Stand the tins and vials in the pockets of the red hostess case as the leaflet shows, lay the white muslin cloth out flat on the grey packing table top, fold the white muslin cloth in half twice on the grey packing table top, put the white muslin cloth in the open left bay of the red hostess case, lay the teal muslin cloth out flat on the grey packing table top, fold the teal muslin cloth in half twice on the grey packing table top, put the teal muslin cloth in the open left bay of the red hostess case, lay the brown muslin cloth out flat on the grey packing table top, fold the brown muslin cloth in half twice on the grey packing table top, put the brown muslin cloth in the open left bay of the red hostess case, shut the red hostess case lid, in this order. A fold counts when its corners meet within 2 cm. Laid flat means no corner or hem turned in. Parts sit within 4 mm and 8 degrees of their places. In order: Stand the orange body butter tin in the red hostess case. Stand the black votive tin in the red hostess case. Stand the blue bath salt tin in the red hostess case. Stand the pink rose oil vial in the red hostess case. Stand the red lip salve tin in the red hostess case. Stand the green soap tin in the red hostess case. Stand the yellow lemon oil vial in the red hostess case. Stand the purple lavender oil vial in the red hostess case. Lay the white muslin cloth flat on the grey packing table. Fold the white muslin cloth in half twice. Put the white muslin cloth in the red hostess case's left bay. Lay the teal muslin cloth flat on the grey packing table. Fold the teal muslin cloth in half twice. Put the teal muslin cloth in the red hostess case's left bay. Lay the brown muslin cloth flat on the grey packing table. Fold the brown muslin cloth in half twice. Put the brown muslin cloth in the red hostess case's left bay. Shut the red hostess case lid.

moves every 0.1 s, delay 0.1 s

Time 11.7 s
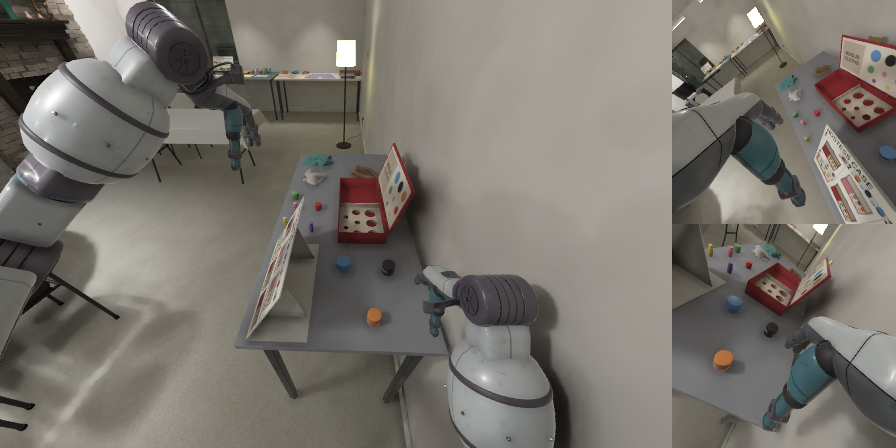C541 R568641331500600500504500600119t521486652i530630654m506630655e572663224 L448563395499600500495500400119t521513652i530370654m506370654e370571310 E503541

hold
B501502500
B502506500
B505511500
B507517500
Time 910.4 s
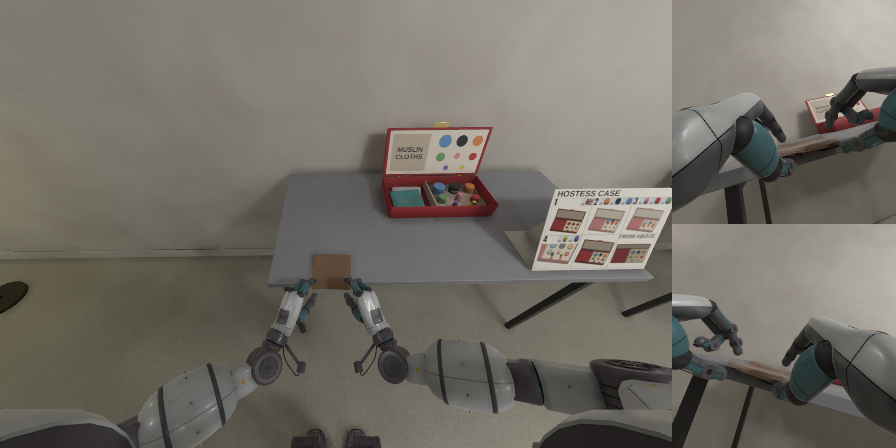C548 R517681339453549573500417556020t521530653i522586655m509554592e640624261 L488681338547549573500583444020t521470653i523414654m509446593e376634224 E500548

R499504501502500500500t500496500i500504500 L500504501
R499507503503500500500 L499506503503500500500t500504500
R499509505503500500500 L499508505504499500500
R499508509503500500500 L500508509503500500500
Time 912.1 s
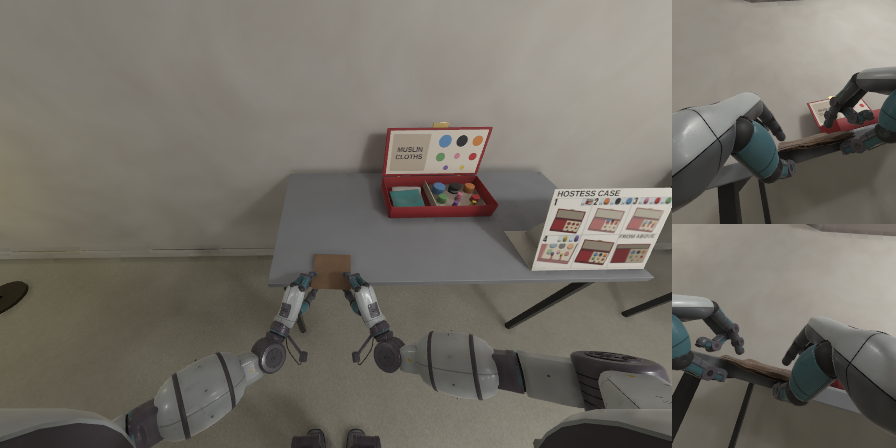C548 R516684346453544577500413550020t521530653i522587655m509554592e635626265 L488684346546544577500587450022t521471653i522412654m509446593e379637230 E500548

R501496498t500504500i501494500 L500496498t500496500i500504500
R501496498t500504500i501494500 L500496498
R500496498t500504500i501494500 L500496499t500496500i500504500
R499497498t500505500i501495500 L500497499t500496500i501504500
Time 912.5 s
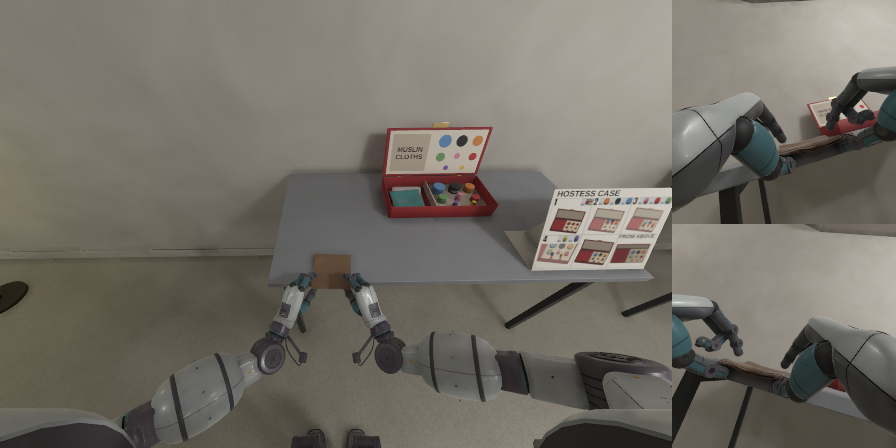C548 R516683345453544576500413550011t521536654i523580655m509554592e636626264 L488682345547544577500587450016t522467653i523416654m509446593e378636229 E500548

R500497499t500505500i501495500 L500498498
R500498499t500505500i501495500 L500498498t500496500i501504500
R500499499t500505500i500495500 Lt500496500i500503500
R500499498t500505500i500495500 L500499499i500503500
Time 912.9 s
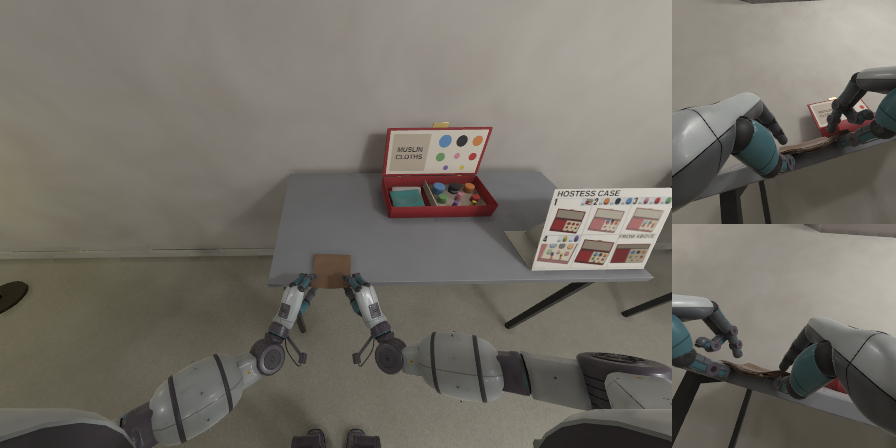C548 R516682345453544577500413550002t522541654i525573655m509554592e637625264 L488681345546544577500587450009t522463653i524421655m509446593e378636229 E500548

Rt500505500i500495500 L500499498t500496500i500503500
R500499499t500505500i501494500 Lt499496500i500503500
Rt500506500i501494500 Lt499496500i500504500
R500499499t499507499i501493498 L500500500t499496500i500504500
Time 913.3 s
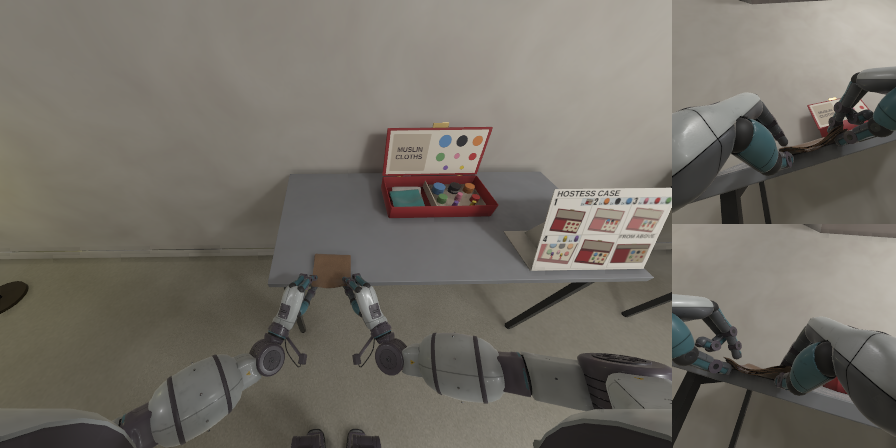C548 R516681344453544577500413550000t522545654i524569656m509554592e637625264 L488681344546544577500587450003t521458653i524424655m509446593e378636229 E500548

Ri501492498 Lt500496500i500504500
Rt500511497i501491497 L500499500t500495500i500504500
Rt501516495i502487496m500500496 Lt500494499i500504500
Rt502519494i503483494 Lt500494499i500504500
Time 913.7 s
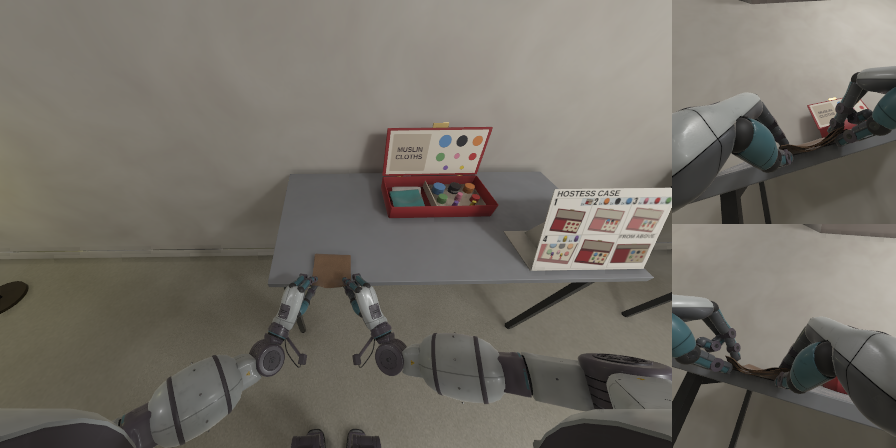C548 R516681344453544577500413550000t521545655i525567656m509554592e637625263 L488681344547544577500587450000t521456654i524428655m509446593e378636228 E500548

Rm500500496 Lt500493499i501505500
Rm500500496 Li501505500
Rm500500496 Lt500493499i501506499
Rm500500496 Lt500492499i501507498
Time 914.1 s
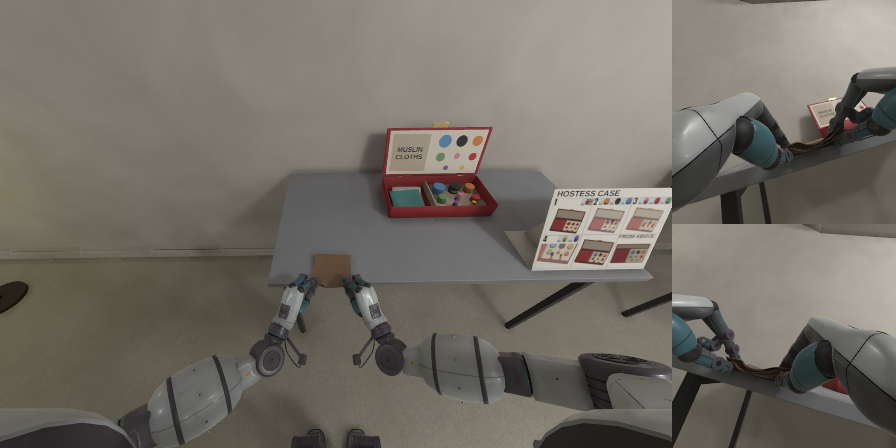C548 R516681344453544577500413550000t521546655i525568656m509555586e637625264 L488680344547544577500586450000t521454654i525431656m509446593e378636228 E500548

Rm500500496 L500501501t500493498i500506498
Rm500500496 Lt501488496i502510497m500500498
Rm500500496 Lt501484494i502515495m500501496
Rm500501497 Lt501483495i503516495
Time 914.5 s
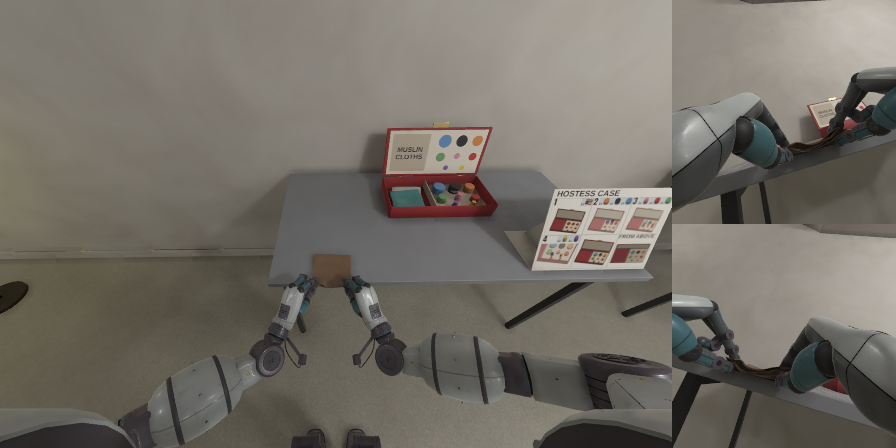C548 R516681344453544577500413550000t521546654i525568656m509555581e637625264 L488681344547544577500586450000t522454654i525432656m509446592e378636228 E500548

Lm500500496
Rm500501499 Lm500500496
Lm500500496
Lm500500496
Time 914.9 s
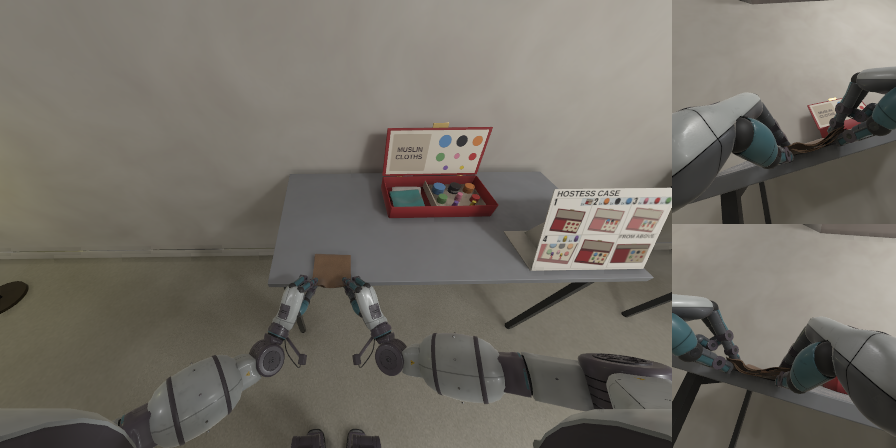C548 R516681344453544577500413550000t521546654i525568656m509556579e637625264 L488681344547544577500587450000t522454655i525433656m509446587e378636228 E500548

Lm500500496
Lm500500496
Lm500500496
Lm500499497
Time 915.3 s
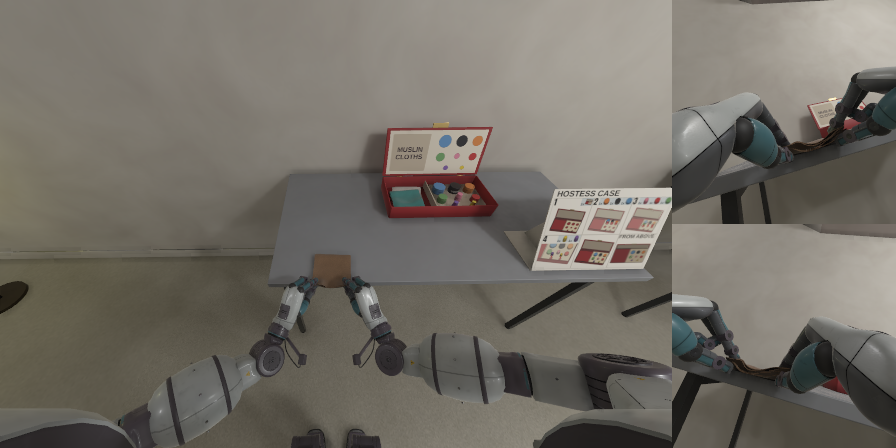C548 R516681344453544577500413550000t521546654i525568656m509556579e637625264 L488681344547544577500587450000t522454655i525433656m509446581e378636228 E500548

hold
Lm500498499
hold
hold
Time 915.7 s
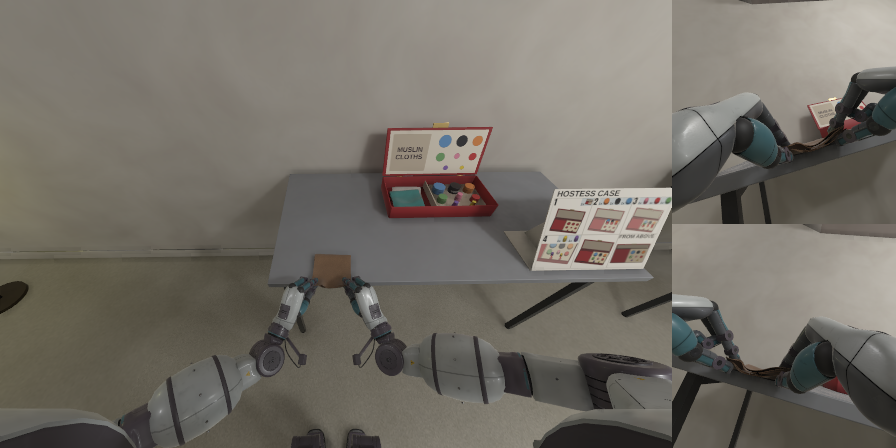C548 R516681344453544577500413550000t521546655i525568656m509556579e637625264 L488681344547544577500587450000t522454655i526433656m509445579e378636228 E500548

hold
hold
hold
hold
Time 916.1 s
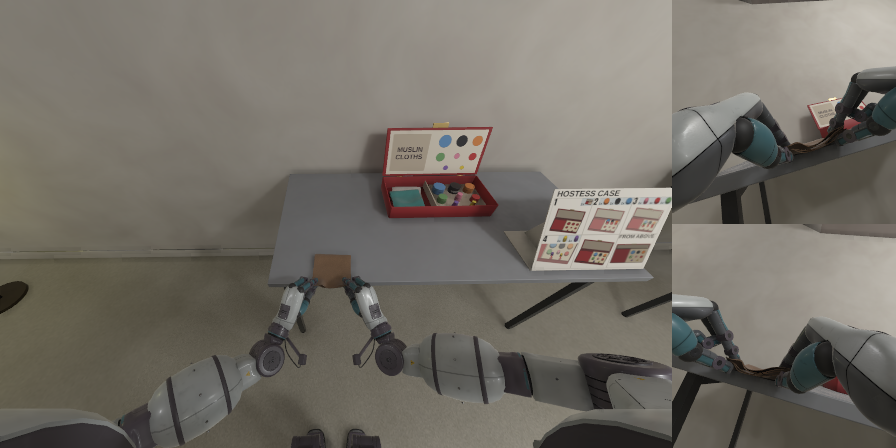C548 R516681344453544577500413550000t521546654i525568656m509556579e637625264 L488681344546544577500586450000t522454655i526433656m509444579e378636228 E500548

hold
hold
hold
hold
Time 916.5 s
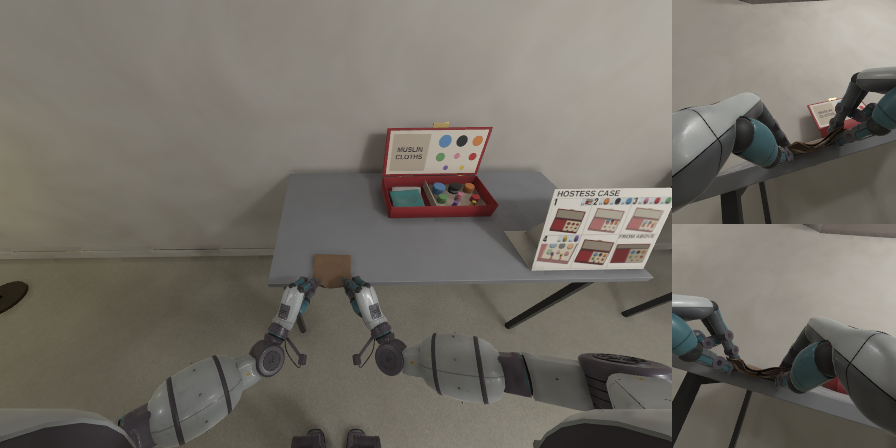C548 R516681344453544577500413550000t521546655i525568656m509556579e637625264 L488681344547544577500586450000t522454655i526433656m509444579e378636228 E500548

hold
hold
hold
hold
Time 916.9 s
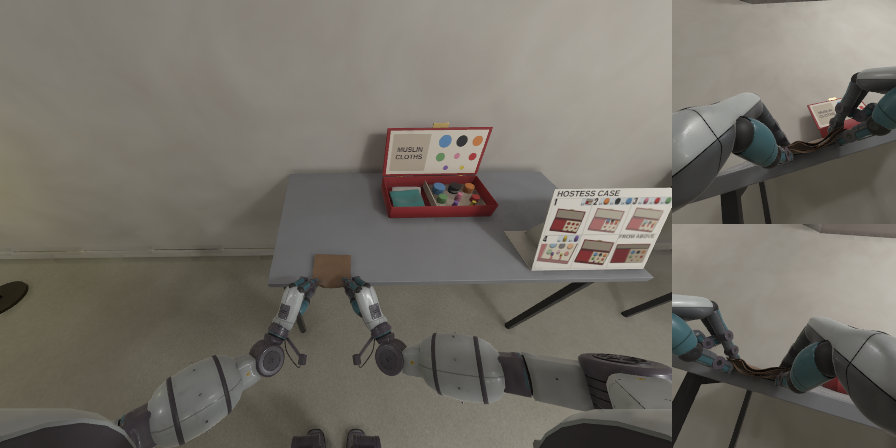C548 R516681344453544577500413550000t521546655i525568656m509556579e637625264 L488681344547544577500586450000t522454655i526433656m509444579e378636228 E500548

hold
hold
hold
hold
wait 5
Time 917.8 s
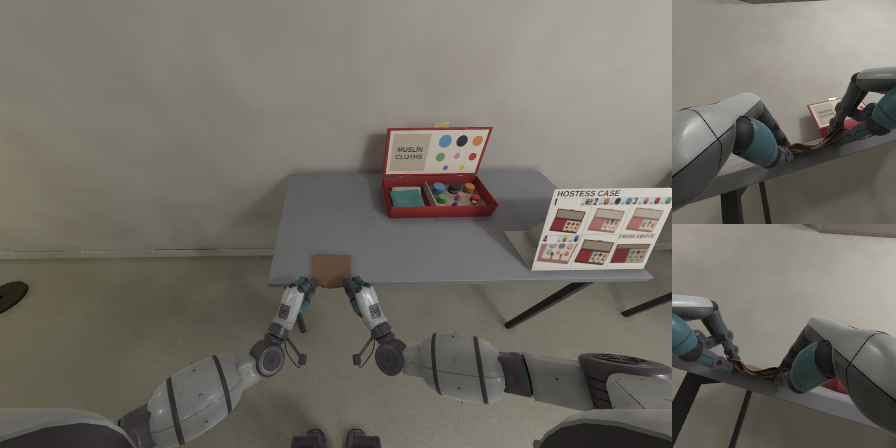C548 R516681344453544577500413550000t521546655i525568656m509556579e637625264 L488681344547544577500586450000t522454655i526433656m509444579e378636228 E500548

hold
hold
hold
hold
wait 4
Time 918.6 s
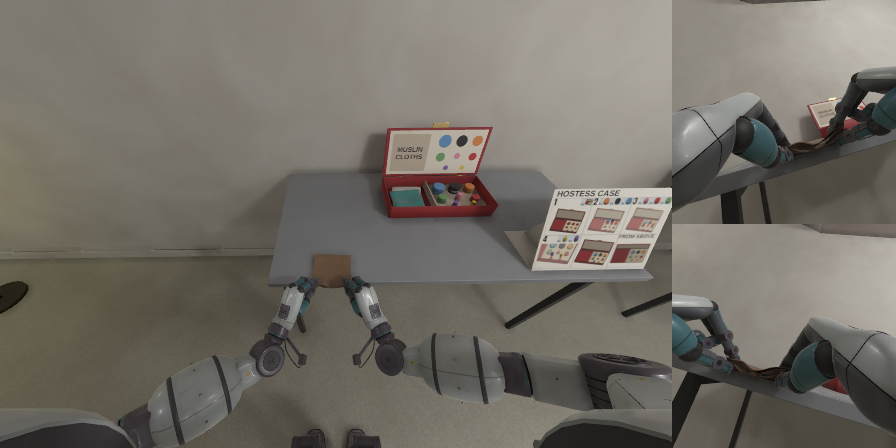C548 R516681344453544577500413550000t521546654i525568656m509556579e637625264 L488681344547544577500586450000t522453655i526433656m509444579e378636228 E500548

hold
hold
hold
Lt501483494
hold
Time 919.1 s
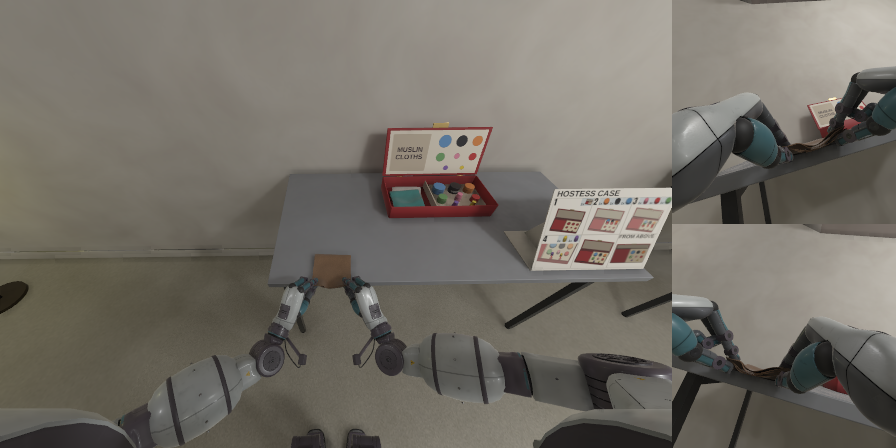C548 R516681344453544577500413550000t521546655i525568656m509556579e637625264 L488681344547544577500586450000t522453655i526433656m509444579e378636228 E500548

hold
hold
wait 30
R500496501499500500500 L500495502
R500490503498500500500 L500490503499500500500
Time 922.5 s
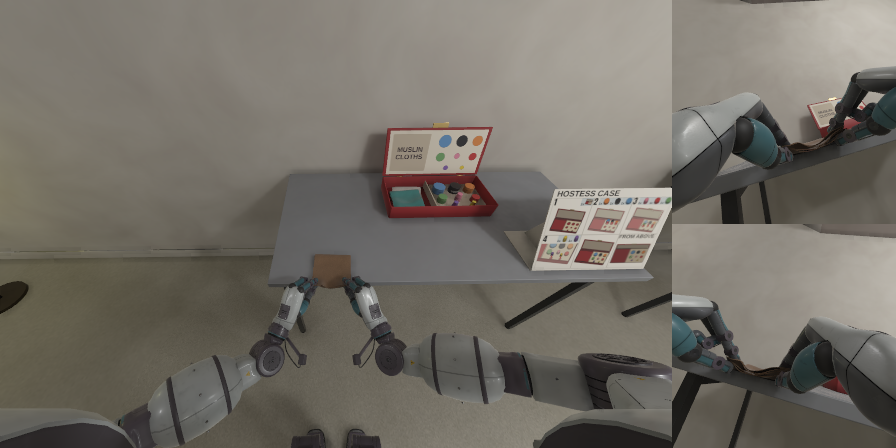C548 R516681344453544577500413550000t521546654i525568656m509556579e637625264 L488681344547544577500586450000t522453654i526433656m509444579e378636228 E500548

R500483505496500500500 L500483506496500500500
R500480507494500499500 L500479509494500500500t500486496i501511496
R501479510492500499500e511485506 L500479509492500500500m500501501
R501479511490500500500e511484508 L500479509490500500500i501512496
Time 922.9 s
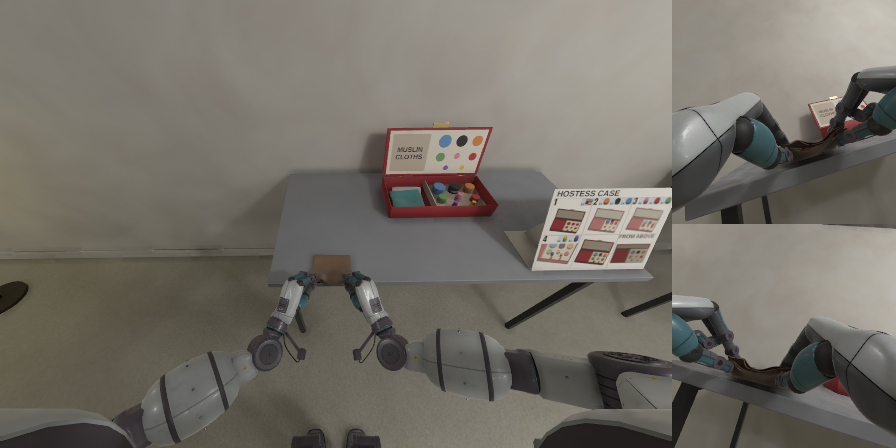C548 R516675346453548574500416554000t521546655i525568656m509556579e640622264 L488674346546548574500584445000t522453654i525433656m509444579e376634228 E500548

R501478512489500500500e511484508 L500477510489500500500t501488497i502512497
R501477512489500500500e511484508 L500476511489500500500t501487496i502513496
R501473512490501499500e510483509 L501472511490500500500t501485495i502514495m500499499
R501469511490501499500e509482510 L501469511491499501500t501482495i502515495
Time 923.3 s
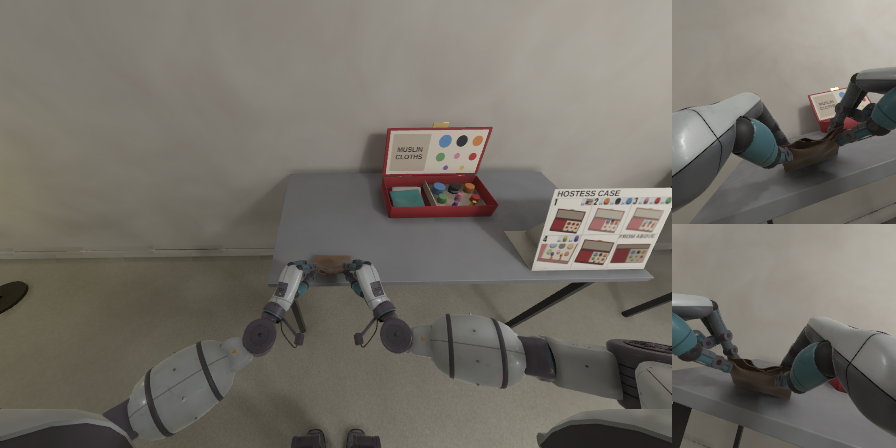C548 R516666350453559566500426567000t521546655i525567656m509556579e645615267 L488666350546559566500574433000t521454655i525433656m509445579e374632228 E500548

R501468511491501498500e508481512 L502469511491498501500t502480494i503515495
R502469511491501498500e507481514 L503470511491498502500
R502469511492502498500e506480516 L504468512491499502500t502479494
R503470512492502498500 L504469512491499502500
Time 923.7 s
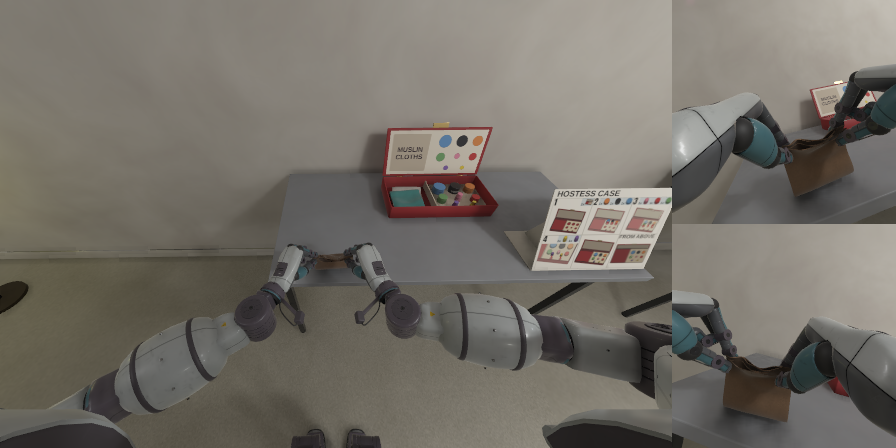C548 R517653355455568558500435576000t521546655i525567656m509556579e649607272 L489652355544568559501565424000t521455655i526435655m509444578e368626241 E500548

R504469513492501498500 L504470513492499502500i501515495
R504470513492501498500 L505471513492499502500e498486536
R504474512493501498500 L505474511493499502500e500488533
R504479510495501498500 L505479509495499502500e502491526
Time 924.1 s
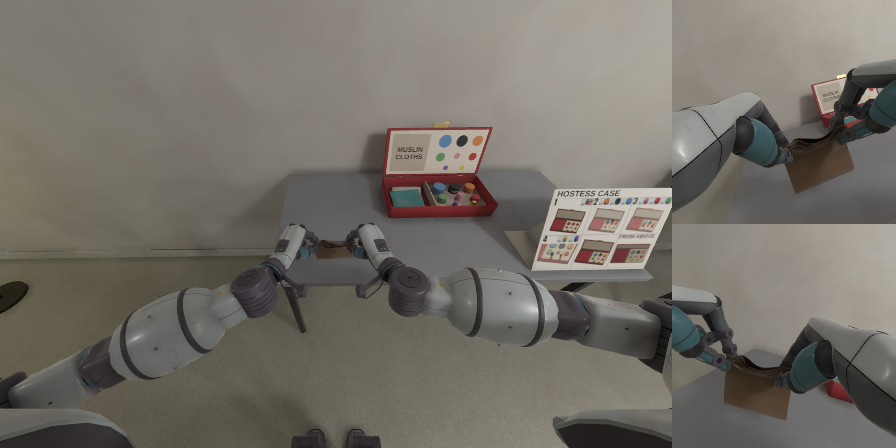C548 R518640360458576550500445583000t521546655i525567656m509556579e651599279 L490640360541576551500555417000t520454655i525434655m509444578e366619256 E500548

R503484507497501498500 L504485507496499501500t503481494i503515495
R502488505498501499500 L502489505t502485496i502511497
L501495502t502486496i502509497m500501501
Lm500501502
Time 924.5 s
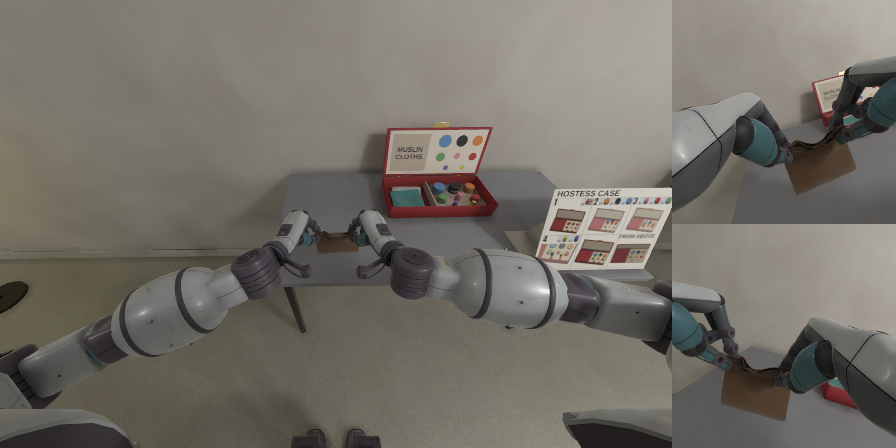C548 R519634363461579546500449586000t521546655i525567656m509556579e651593282 L492633363539579546500550414000t520454655i525434655m509444578e366617264 E500548

Li501509497
Lm500500502
hold
hold
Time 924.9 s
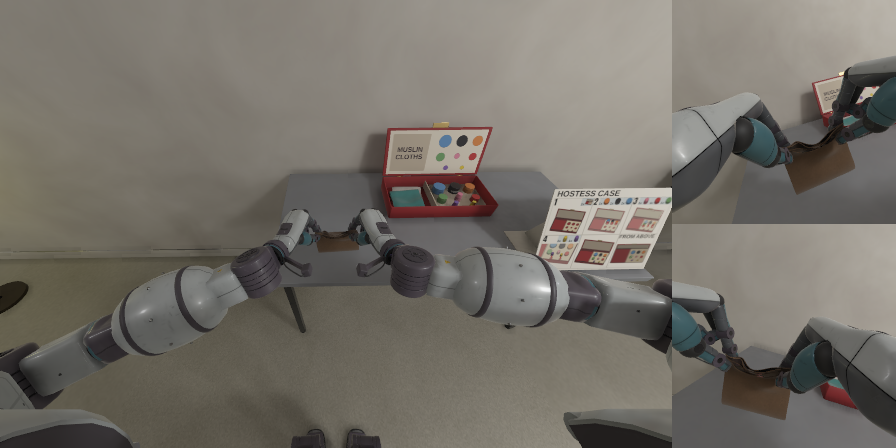C548 R519633363461579546500450586000t521546655i525567656m509556579e651593283 L492633363539579546500550414000t520455655i525435655m509445581e367617264 E500548

hold
hold
hold
hold
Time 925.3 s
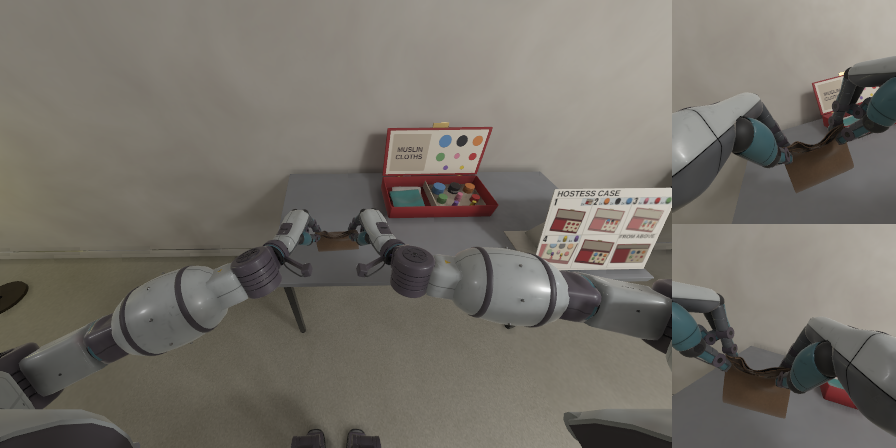C548 R519633363461579546500450586000t521546655i525567656m509556579e651593283 L492633363539579547500550414000t520455655i525435655m509445581e367617264 E500548

hold
hold
hold
hold
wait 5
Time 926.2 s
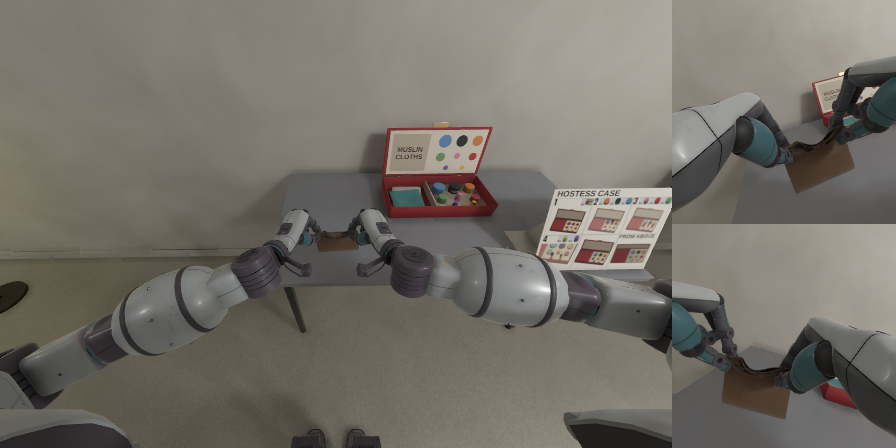C548 R519633363461579546500450586000t521546655i525567656m509556579e651593283 L492633363539579547500550414000t520455655i525435655m509445581e367617264 E500548

hold
hold
hold
hold
hold
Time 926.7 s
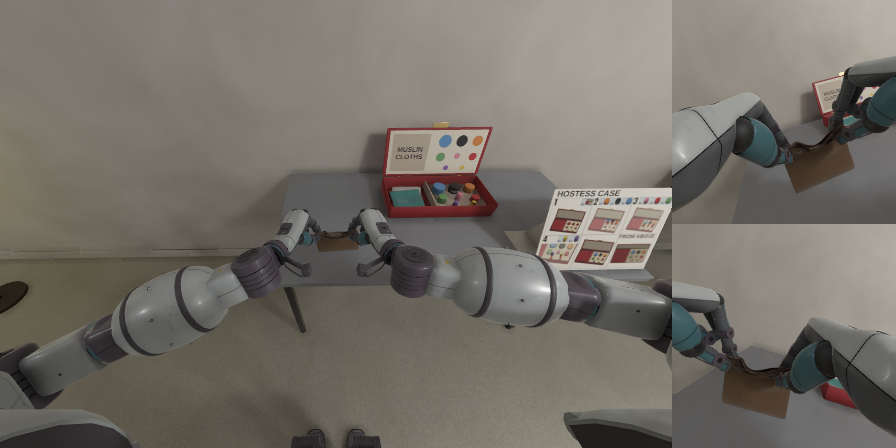C548 R519633363461579546500450586000t521546655i525567656m509556579e651593283 L492633363539579547500550414000t520455655i525435655m509445581e367617264 E500548

hold
hold
hold
hold
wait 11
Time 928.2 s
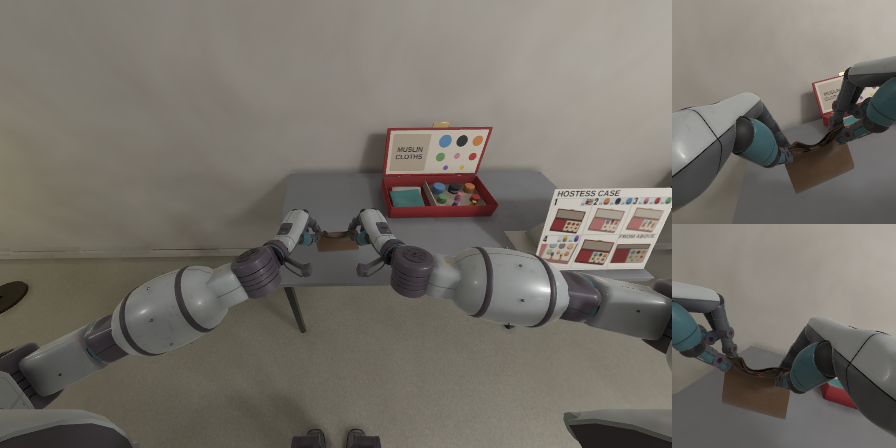C548 R519633363461579546500450586000t521546655i525567656m509556579e651593283 L492633363539579547500550414000t520455655i525435655m509445581e367617264 E500548

hold
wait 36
B501498500
B503494500
R501500501 B505489500
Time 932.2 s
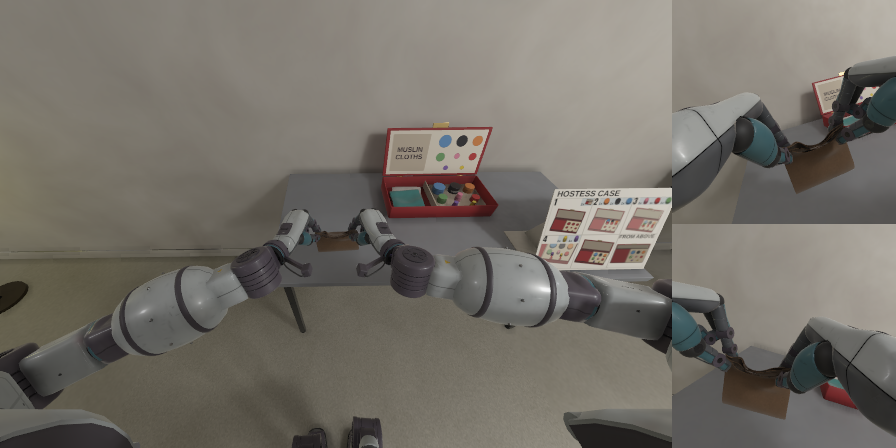C548 R519633363461579546500450586000t521546655i525567656m509556579e652593283 L492633363539579547501550414000t520455655i525435655m509445581e367617264 E500548

B507484500
L502500501499500501500 B509480500
B511476500
B513473500
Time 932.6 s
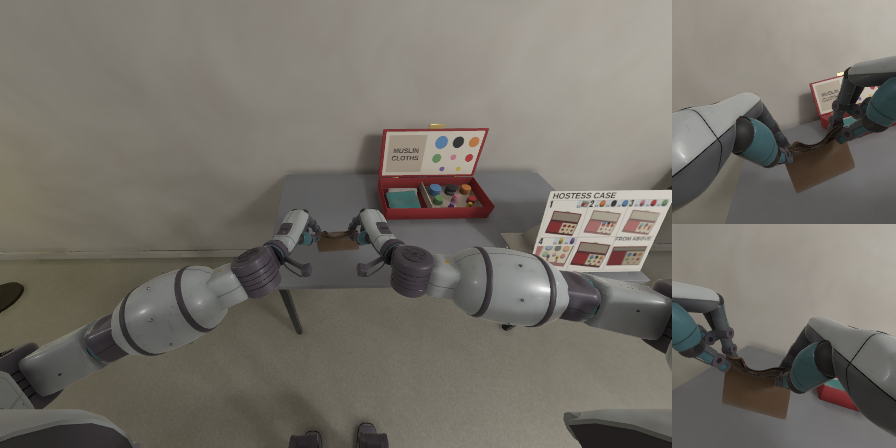C548 R520633363461579546500450586000t521546655i525567656m509556579e652593283 L492633363539580546500550413000t520455655i525435655m509445581e367616265 E500548

B514470500
B515467500
R501500500 B516465500
B517464500
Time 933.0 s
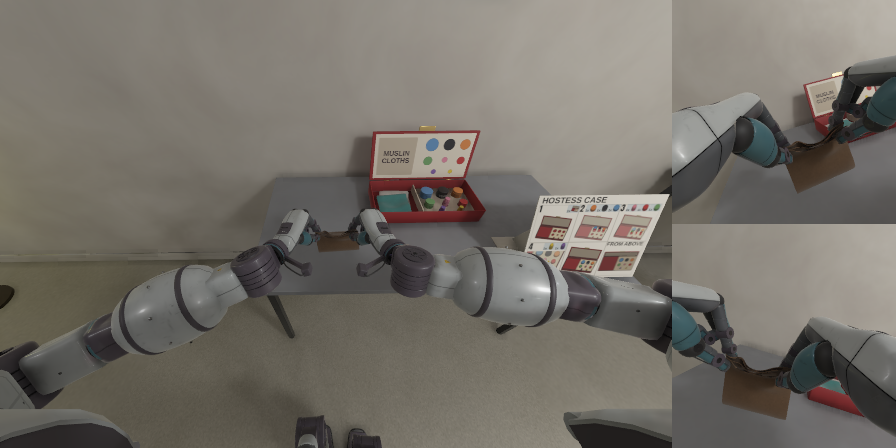C548 R520633363461579546500450586000t521546655i525567656m509556579e654593284 L492633363539580546500550413000t520455655i525435655m509445581e369616266 E500548

B518463500
B518462501
B518462501
B517462500
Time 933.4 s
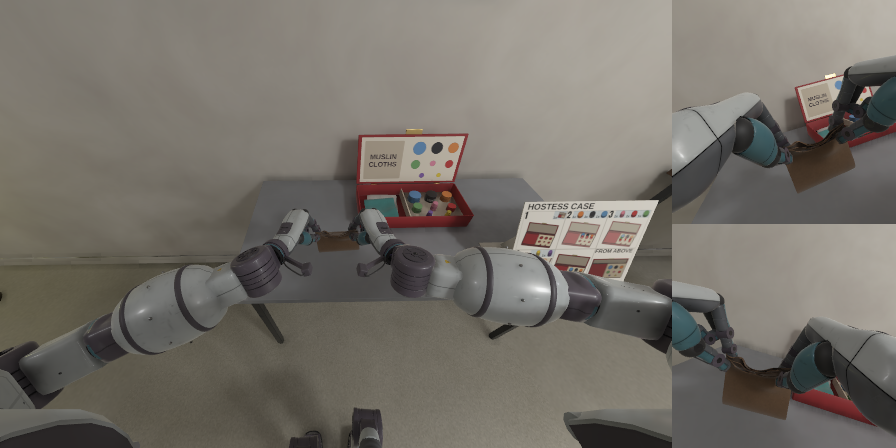C548 R520633363461579546500450586000t521546655i525567656m509556579e652593283 L492633363539580546500550413000t520455655i525435655m509445581e367616265 E500548

B516463500
B516465500
B515468500
B514471500
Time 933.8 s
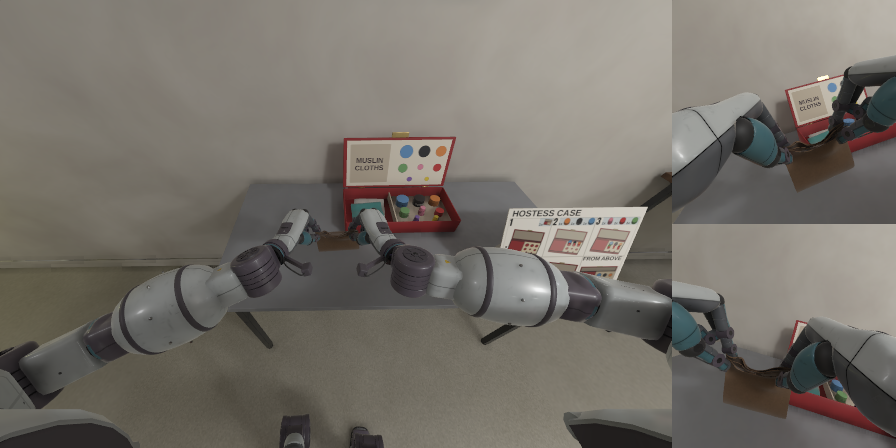C548 R519633363461579546500450586000t521546655i525567656m509556579e651593283 L492633363539580546500550413000t520455655i525435655m509445581e366616265 E500548

B512474500
B511477500
B509480500
B507485500
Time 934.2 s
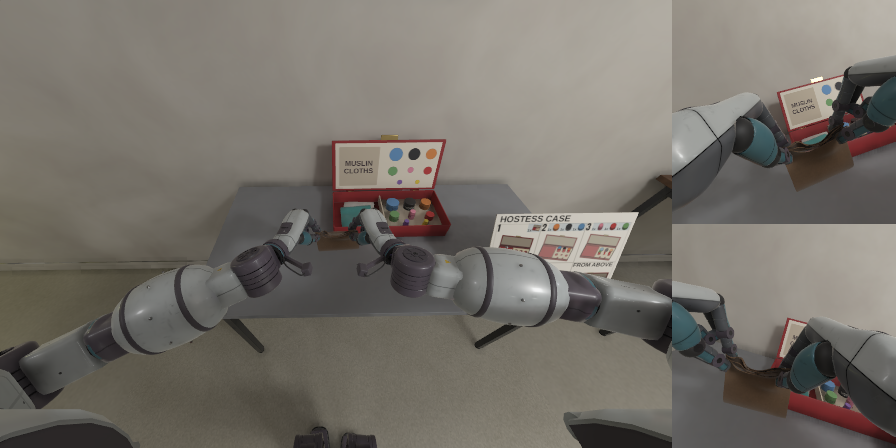C548 R519633363461579546500450586000t521546655i525567656m509556579e652593283 L492633363539580546500550413000t520455655i525435655m509445581e368616265 E500548

B505489500
R498500499500500499500 B503494500
hold
hold
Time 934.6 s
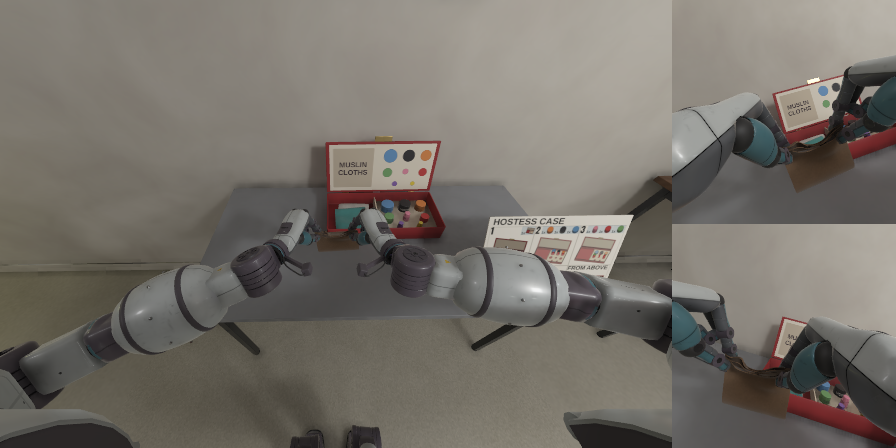C548 R519633363461580546500450586000t521546655i525567656m509556579e651593282 L492633363539580546500550413000t520455655i525435655m509445581e366616265 E500548

R499499500
L500500500
hold
hold
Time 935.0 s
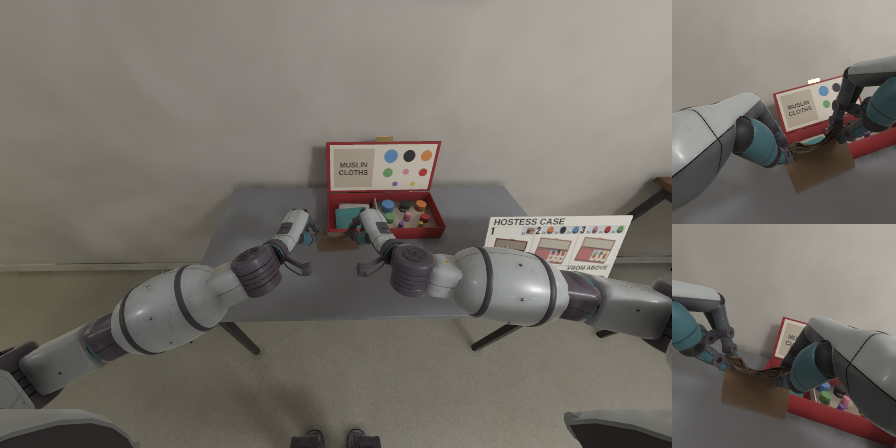C548 R520633363461580546500450586000t521546655i525567656m509556579e652593283 L492633363539580546500550413000t520455655i525435655m509445581e367616265 E500548

hold
hold
hold
hold
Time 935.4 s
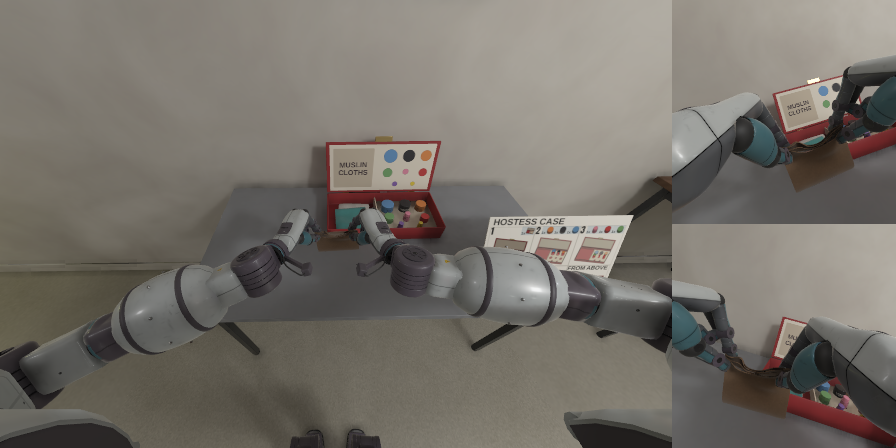C548 R519633363461580546500450586000t521546655i525567656m509556579e651593283 L492633363539580546500550413000t520455655i525435655m509445581e367616265 E500548

hold
hold
hold
hold
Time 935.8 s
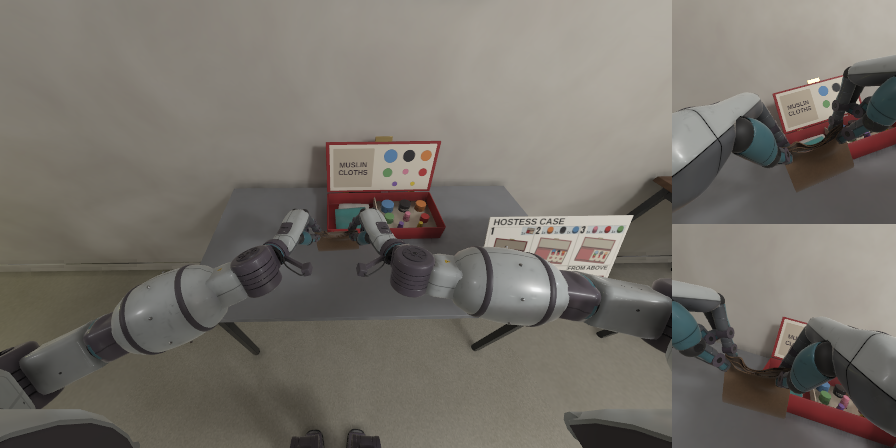C548 R519633363461580546500450586000t521546655i525567656m509556579e651593283 L492633363539580546500550413000t520455655i525435655m509445581e367616265 E500548

hold
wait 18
R502499504 L502499504
R505498508 L505497508500499501500
R509496514 L509496514500499502500
